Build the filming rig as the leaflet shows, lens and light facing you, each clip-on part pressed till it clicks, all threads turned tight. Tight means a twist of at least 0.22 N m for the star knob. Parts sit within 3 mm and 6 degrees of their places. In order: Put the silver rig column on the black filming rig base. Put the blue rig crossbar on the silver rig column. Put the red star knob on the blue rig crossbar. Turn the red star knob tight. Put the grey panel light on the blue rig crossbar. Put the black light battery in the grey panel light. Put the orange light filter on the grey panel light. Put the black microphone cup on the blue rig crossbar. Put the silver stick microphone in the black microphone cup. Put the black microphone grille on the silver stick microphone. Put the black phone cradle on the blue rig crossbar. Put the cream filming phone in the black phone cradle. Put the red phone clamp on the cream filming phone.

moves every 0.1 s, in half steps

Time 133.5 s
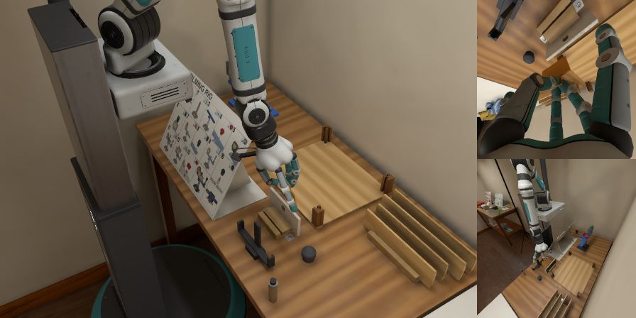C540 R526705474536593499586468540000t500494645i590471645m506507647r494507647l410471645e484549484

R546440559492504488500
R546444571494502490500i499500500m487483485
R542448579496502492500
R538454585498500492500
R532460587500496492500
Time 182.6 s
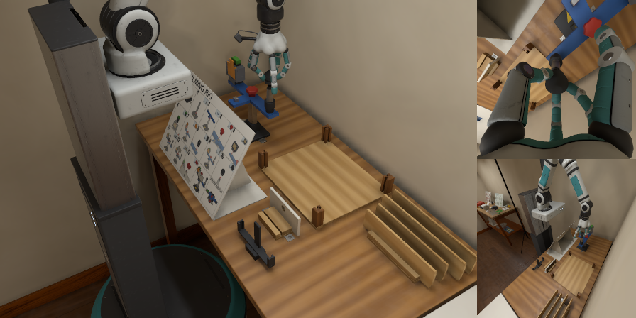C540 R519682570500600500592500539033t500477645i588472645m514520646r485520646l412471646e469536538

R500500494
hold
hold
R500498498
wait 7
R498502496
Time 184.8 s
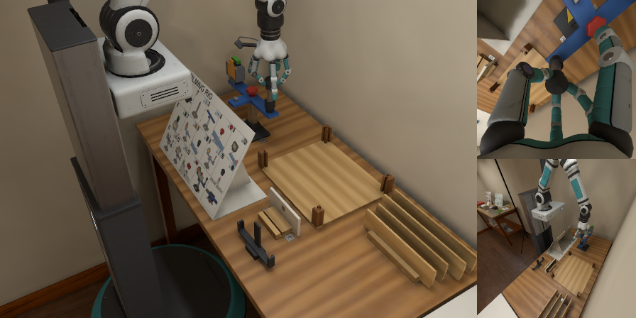C540 R519687569501600501592499539032t500477645i589471645m514520646r485520646l412471646e472539540

R498520498t500526484m484477484r516479485
R498522496t500527482m484478485
R500498498
R498498498
hold
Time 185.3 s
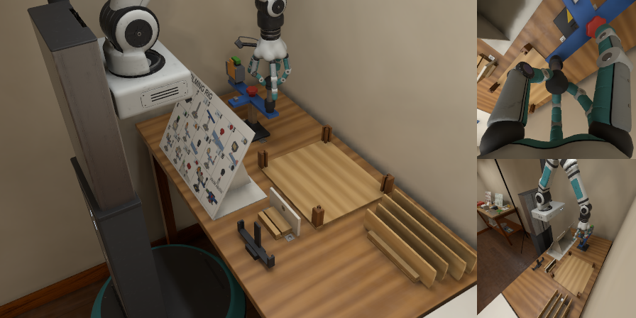C540 R519687570500600501592499539032t500477645i589471645m514520646r486520645l411471645e472539540

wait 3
R498500496t500517491m490486492r510486492
Rt500503499m498497499r502497499
R498498496t500499500m500501500r500501500
R498498496
R498498496t500500499m500501499r500501499
hold
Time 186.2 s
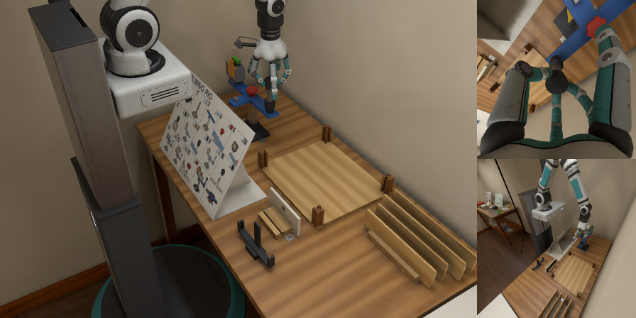C540 R519686569500600501592499539037t500474645i589471645m515522646r485522646l411471645e472538540

Rt500497500m502503500r498503500
Rt500496500m503503500r497503500
Rm502503500r498502500
R500494498t500499502i523493484m500499501r500500501l476492484
R500470496502498498500t500504502m497495501r503496501
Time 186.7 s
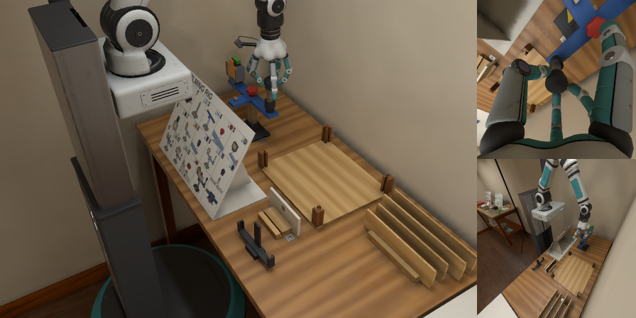C540 R519685569500600501592499539044t500471646i601467639m518524647r482524646l398467638e471538540

R500446492504496494500t500507501m495492501r505493501
R505444468508490484500t500505500m497495500r506492500
R512456440511486474500t500506500m496495500r503496500
R520472415509490472500t500503499m497497499r502498499
R523484399503498476500t500512494i498501502m493490494r506492495l502501502
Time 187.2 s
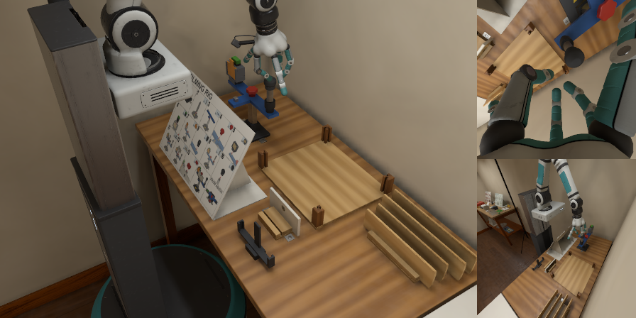C540 R523674556519598509587479546025t500480646i612464629m512516647r488517646l387463629e459530528

R525490393500504482500t500502500i501500500m499498500r501498500l500500499
R523492391496506486500t500505498i499500502m497496498r503496498l501500501
R519494389494504490500t500509496i495501504m495493496r505493496l505502504
R515492390492504494500t500498501i500499500m500501501r499501501l499500499
R509492388490504496500t500494504i503499497m503505503r497504503
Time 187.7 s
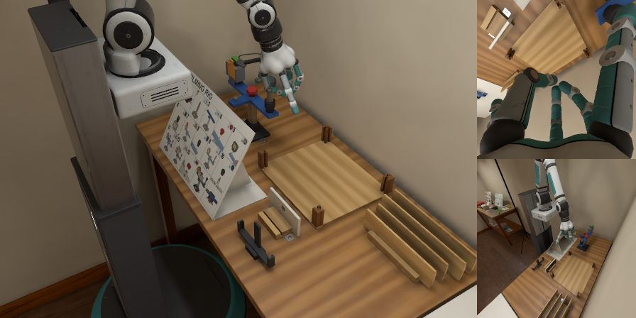C540 R529672526529596505586472544011t500487644i608464633m508511644r492511644l390464631e454528518

R503494386488502500500i504499497
R495498386488500502500i504499497
R487502388488500504500
R475510393490500506500
R467520395490498508500
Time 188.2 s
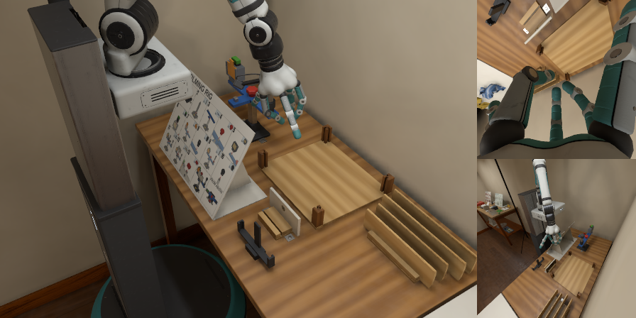C540 R526673497526597496586479546022t500481647i612464630m511515647r489515647l387464629e454528511

R463532399490498508500
R459542405492500510500
R458556413494500512500
R460566419496498512500
R462574425498496514500
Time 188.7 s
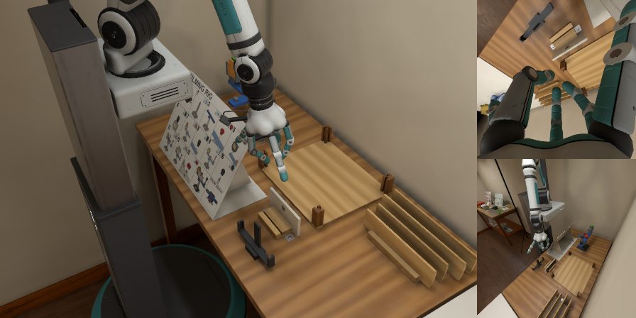C540 R515687473517598493586489549022t500481647i612464630m511515647r489515647l387464629e464532499

R462578431500496514500
R462582437502496514500
R462584441504496512500
R469572451502498510500
R475554465502498508500
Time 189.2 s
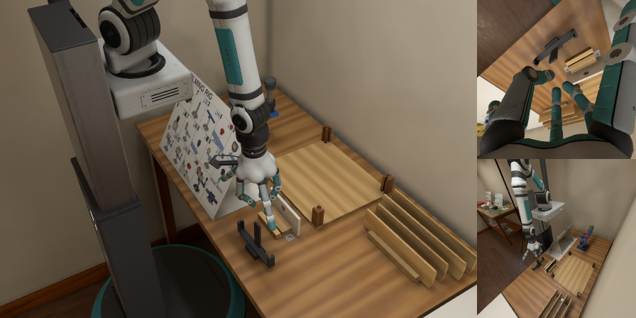C540 R506708457506600496585497552022t500481647i612464630m511515647r489515647l387464629e478547479

R484530482
hold
hold
hold
hold
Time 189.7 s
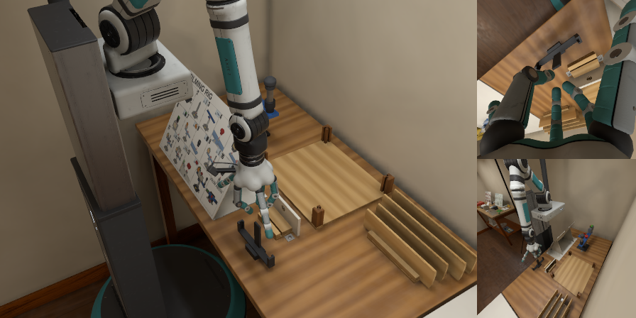C540 R505710456505600496585498553022t500481647i612464630m511515647r489515647l387464629e479550476

hold
hold
R498500504
hold
hold
hold
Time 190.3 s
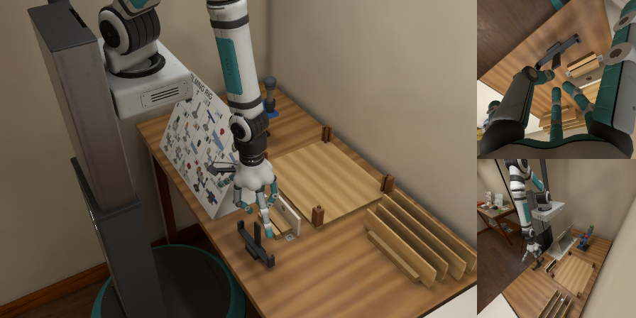C540 R504710456505600496585498553022t500481647i612464630m511515647r489515647l387464629e480550476

R500522500502500504500
R502544498504500506500
R504554498504500506500
R504552498504502506500
R502550500
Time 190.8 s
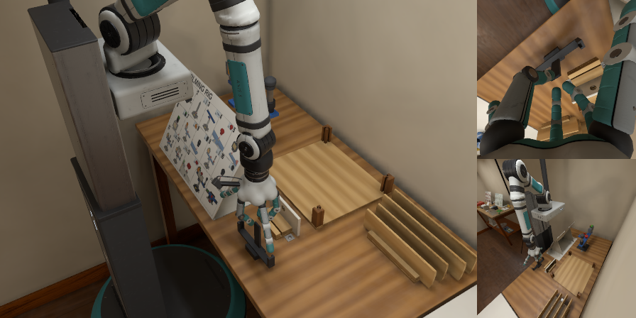C540 R505723456500600500585500552022t500481647i612464630m511515647r489515647l387464629e486560471

R498548500
R498548502
R498544502
R498526502
hold
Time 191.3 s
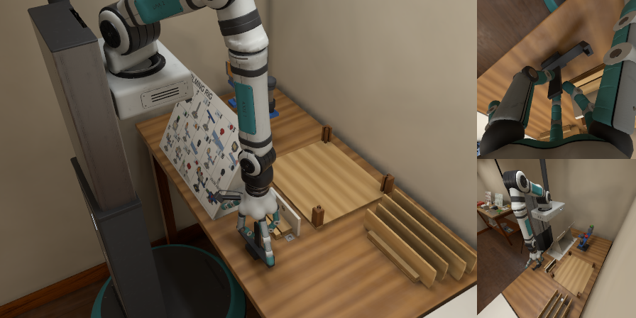C540 R505733456500600500585500552022t500481647i612464630m511515647r489515647l387464629e492570467

hold
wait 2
R498500500t500503500i501500499m499498500r501499500
R498502500t500506500m497496500r503496500
Rm497496500
R500502502t500506500m497495500r503496500
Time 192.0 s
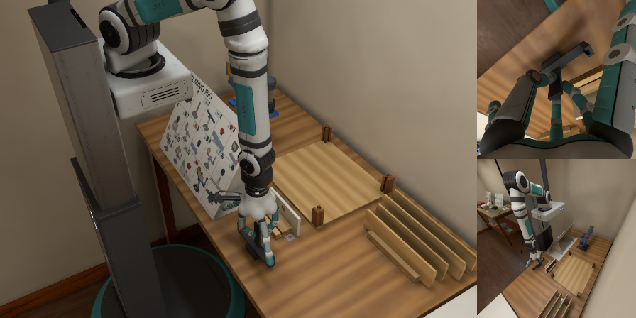C540 R505734456500600500585500552013t500487647i611464631m509512647r491512647l387464629e492571466

Rt500506500m497495500r503496500
Rt500506500m497495500r503496500
R498498500t500505499m496495499r503495499
Rt500507496m496495496r504495497l500500501
Rt500519487i499500501m490486489r510487489l503501503
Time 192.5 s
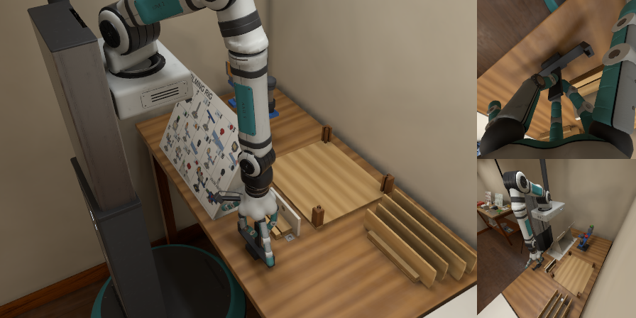C540 R505734456500600500585500552005t500491648i611464631m507509648r493509647l387464629e492571466

Rt500528477i496501503m484479480r515480481l506502505
Rt500530475i493502506m483477479r516478479l506502505
Ri494502505l506502505
Ri494502505r516478480l506502505
R498494502i495502504l506502505
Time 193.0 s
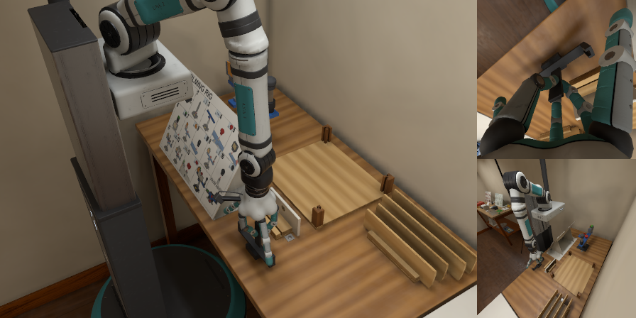C540 R505734456500600500585500552002t500493646i603466638m506508647r494508646l396466637e492571466

R500468502500502500500t500529477i496501503l506502504
R500438502500508498500l506502504
R504412506498512496500m484477479l507502504
R508400514496514494500l507502504
R517396520494514490500
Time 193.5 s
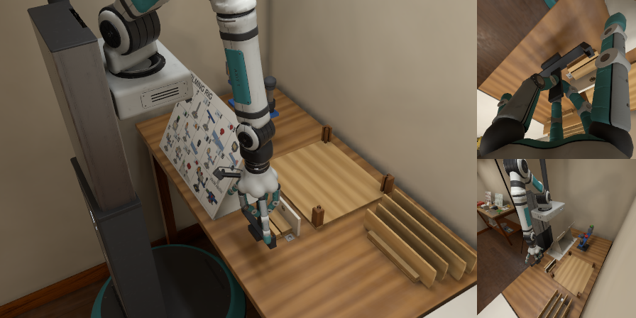C540 R507714457504600497590498544002t500493646i600467640m506508646r494508646l406469643e484555474

R521398525492512488500l505502503
R525400531492510486500
R529404539494508484500
R531408545496506484500
R533412551496504484500
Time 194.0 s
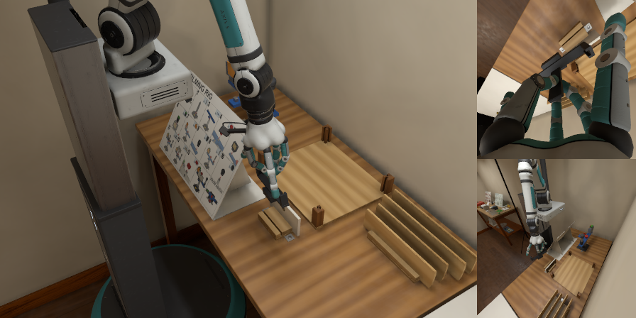C540 R515687467517598490592488537002t500493646i600467640m506508646r494508646l410471645e468536493

R536420561498502486500
R538428569502500486500
R538434575504498488500
R534440581506498492500
R528448589508496494500
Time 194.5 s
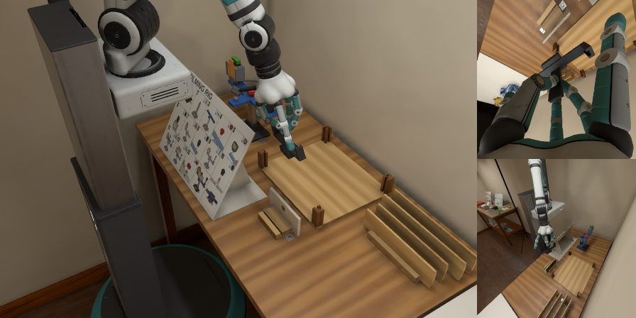C540 R525669488527596491590477537002t500493646i600467640m506508646r494508646l410471645e451527509

R525456593508496496500
R517462598508496500500
R509466602510494502500
R497472602510494504500
R487478602510494506500
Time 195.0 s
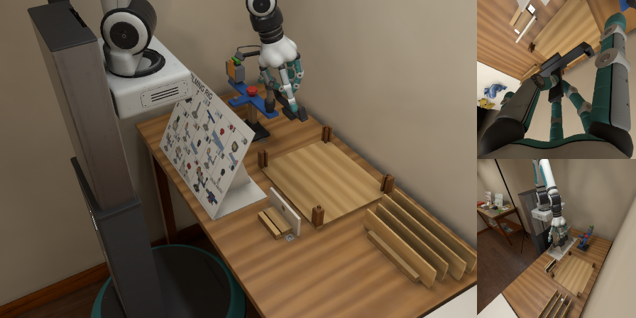C540 R527659515527596499589476539002t500493646i600467640m506508646r494508646l410471645e441525515

R477484603508494508500
R469488601508492510500
R463496599508492510500
R459502597506490510500
R453508595504490512500
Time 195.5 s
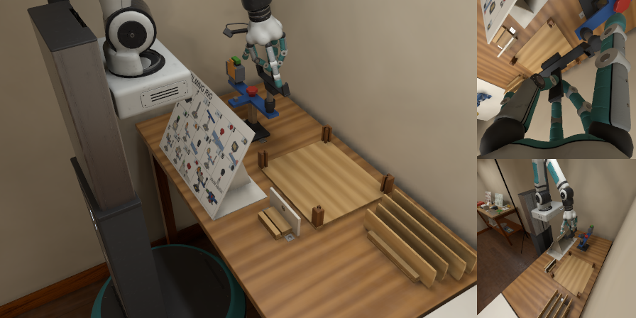C540 R517658543519598505588481544002t500493646i600467640m506508646r494508646l410471645e436525517

R452514593502488512500
R452522593502488510500
R452528591502488510500
R452536589502488510500
R454542587500490510500
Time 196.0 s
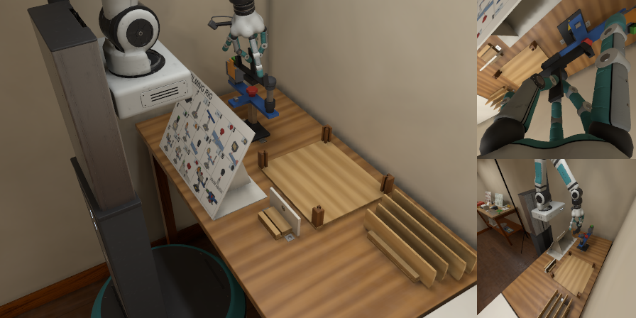C540 R504665568510599506584488553002t500493646i600467640m506508646r494508646l410471645e442526523

R458550585500492508500
R460558579498496508500t500528477m484476478r515477480
R464568569496502510500
R468578559494508510500
R479578537496510508500
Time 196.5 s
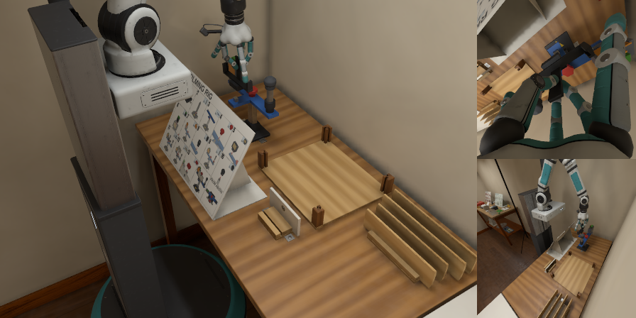C540 R493683587502600501586498552002t500493646i600467640m506508646r494508646l410471645e456533543

R492568516498508506500
R498540500498506504500
R500512496500502502500
R498500496
hold
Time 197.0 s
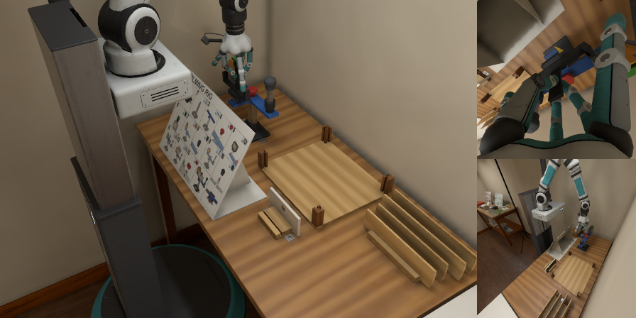C540 R493690588500600500587500549002t500493646i600467640m506508646r494508646l410471645e461538551

hold
hold
R500498496
R500498494
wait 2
R500498498
hold
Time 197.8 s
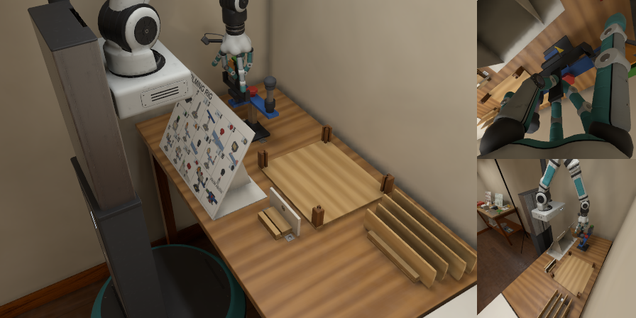C540 R493690588500600500587500549002t500493646i600467640m506508646r494508646l410471645e462538551

hold
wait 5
R496502496
R494508496
R496510496
R500510498
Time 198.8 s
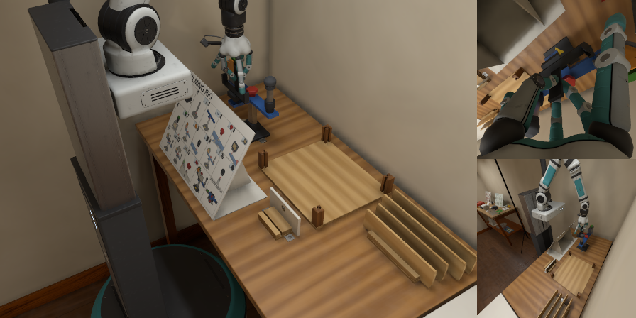C540 R492692588500600500587500549002t500493646i600467640m506508646r494508646l410471645e462539552

R500508498
R500508496
R498510496
R500510498
R500508498t500528478m485475479
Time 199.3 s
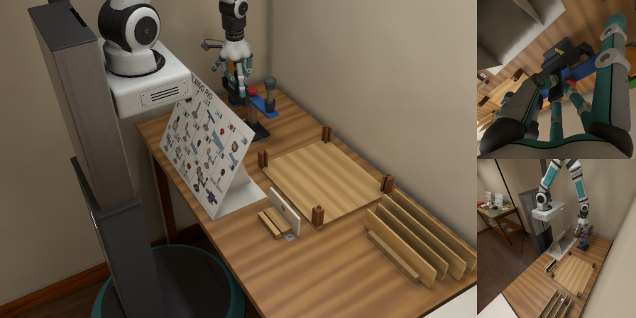C540 R492695588500600500587500549002t500493646i600467640m506508646r494508646l410471645e464541554

R500508498
R500510496
R500514496
R500518498
R498522496500500500500t500529476m484478479r516478480
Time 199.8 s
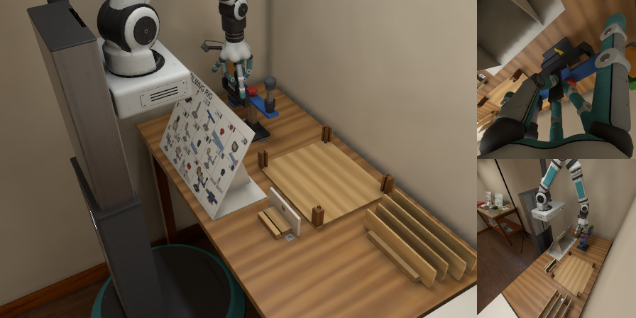C540 R492696588500600500587500549002t500493646i600467640m506508646r494508646l410471645e465541555

R502498498
R502498498
hold
hold
hold
hold
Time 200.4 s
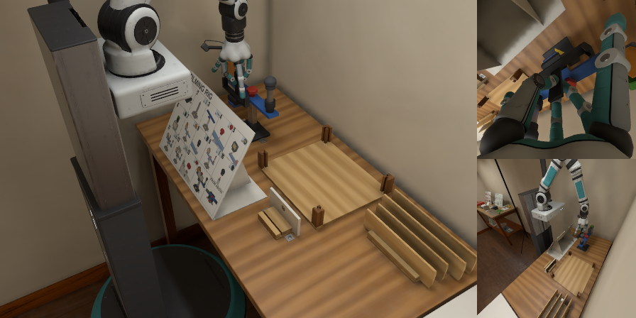C540 R492696588500600500587500549002t500493646i600467640m506508646r494508646l410471645e465541554

R500500496t500523483m487483486r512483486
R500498496t500508495m495494496r504494496
Rt500499500m500500499r499500500
R500496498m500500499
Rt500500499m500500499r500500499
Rt500500499m500500499r500500499
Rt500498499m501502500r499502500
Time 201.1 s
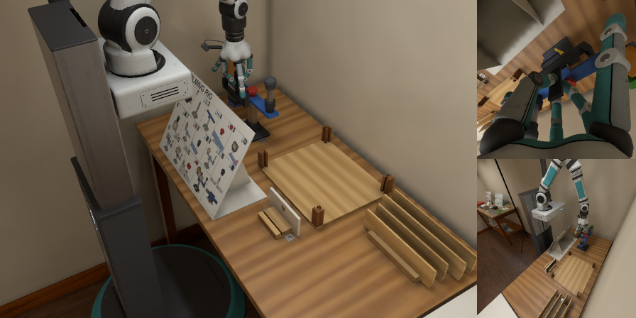C540 R493696588500600500587500549008t500489647i600467640m507510646r493510646l410471645e464541554

Rt500494499i504499497m502504500r497504500l493497496
Rt500493499i508497493m502503500r498503500l487496492
Rt500496500l487496492
R498498496t500499501i506498495l488496491
Rl489496491
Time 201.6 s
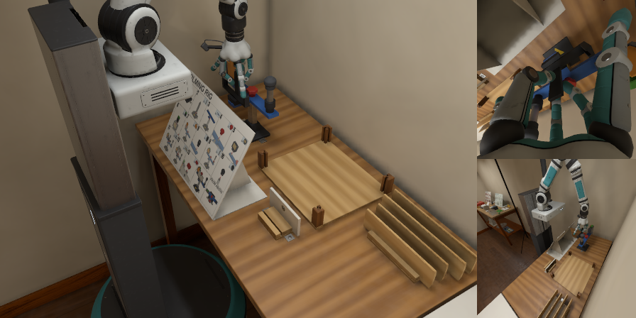C540 R492696588500600500587500549017t500483646i604466637m509513646r491513646l395466636e464541554

Ri505499496
Rl495498495
Rl497499498
Ri504499497
R500482496t500496500m502503500r498503500
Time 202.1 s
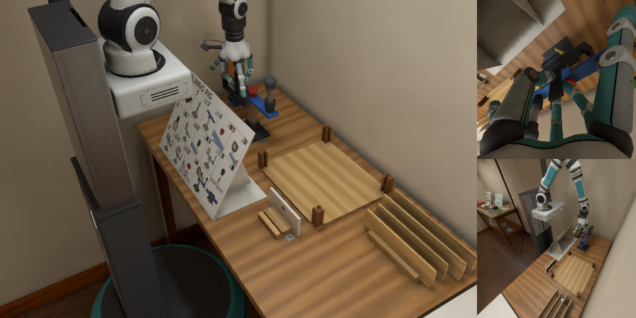C540 R492695588500600500587500549017t500483647i608465634m509513646r491513646l387463629e464541554

R500452496i504499497
R504432490506498496500t500497500i505498496
R513432476512494488500
R533444455514494484500
R550458435512500484500
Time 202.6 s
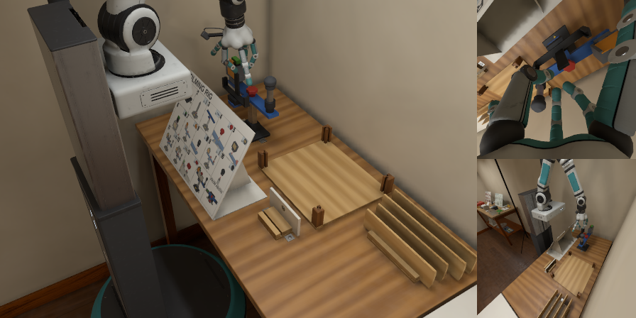C540 R498680581509599509585488551024t500480647i612463629m511516646r489516646l387463629e455531540

R562472422510508486500
R564480418506512488500
R562484414502512490500
R560488412500514490500
R558490410500514490500
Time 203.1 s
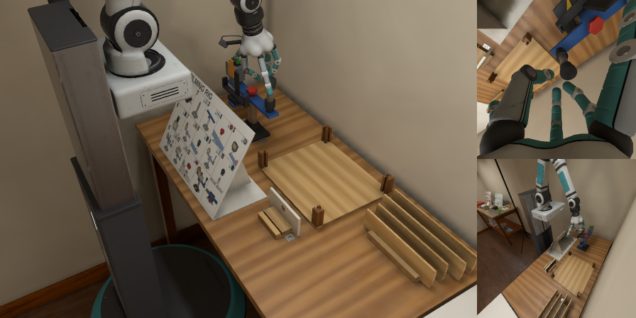C540 R515675559520597511588477541024t500480647i613463629m511516646r489516646l387463629e453528527

R554492409498512490500
R547494405496512490500
R543498403496512492500
R539500399494510492500
R535502397492508492500
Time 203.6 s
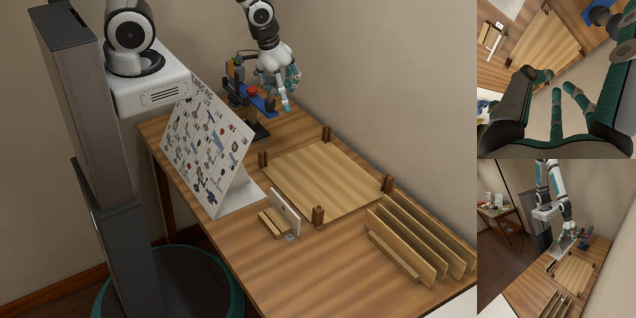C540 R528674533529596506590471533024t500480647i613463629m511516646r489516646l387463629e456528520

R529506397492508494500
R523510395492508496500
R519514393492508498500
R515518394492506500500
R513524396492504502500
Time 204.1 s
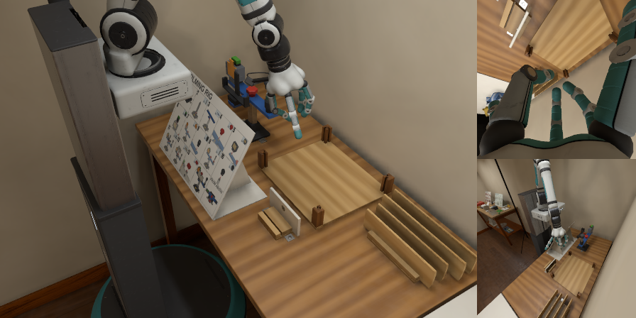C540 R534677506530595499591471529024t500480647i613463629m511516646r489516646l387463629e462530513

R507532398492502504500
R503544402492498508500
R500560410492494512500
R494574426494492516500
R488586440498488518500
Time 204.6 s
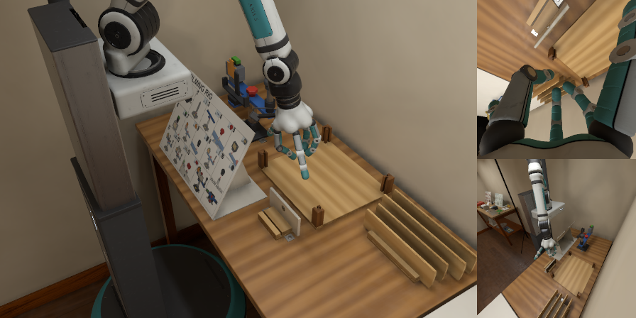C540 R534693483520598495592483535024t500480647i613463629m511516646r489516646l387463629e477538501

R483594454498484516500
R477596465498482514500
R475588475498484510500
R476572483498488504500
R482546490498492502500
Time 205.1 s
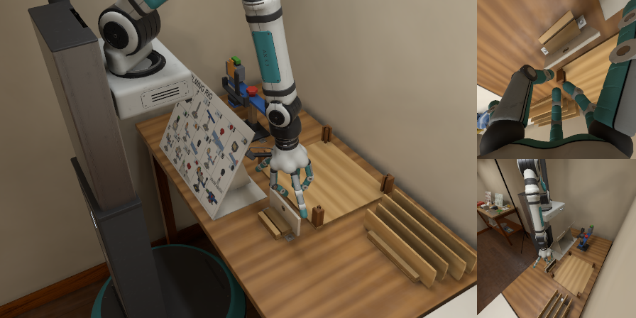C540 R528716475511599496587492548024t500480647i613463629m511516646r489516646l387463629e493555489

R490518496
hold
R496498500500500498500
R498498500
hold
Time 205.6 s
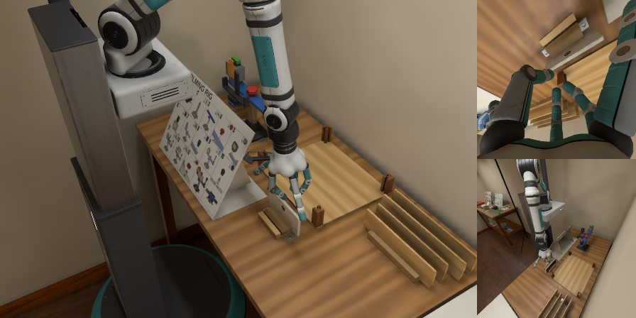C540 R528717475511599496587492549024t500480647i613463629m511516646r489516646l387463629e494557488

hold
hold
hold
R498498502
R498498504
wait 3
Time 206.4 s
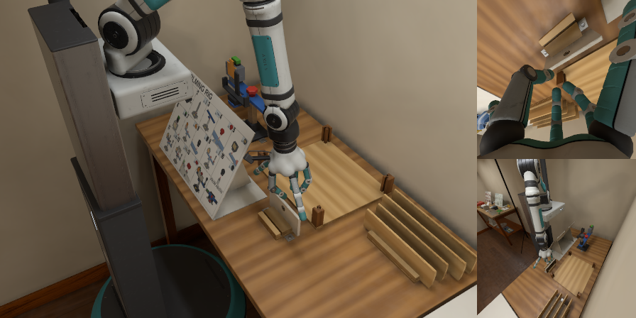C540 R528717475511599496587492549024t500480647i613463629m511516646r489516646l387463629e494557488

R500524500502500508500
R504548500504500514500
R508556500504500516500
R508554500502502514500
R504552500502502508500
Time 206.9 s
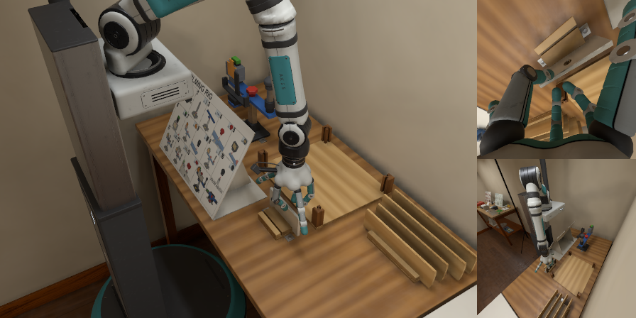C540 R530730475500600499588501548024t500480647i613463629m511516646r489516646l387463629e502568487

R500546500
R496526500500500500500
R496506500
hold
hold
R498500500t500502500m500499500r500499500
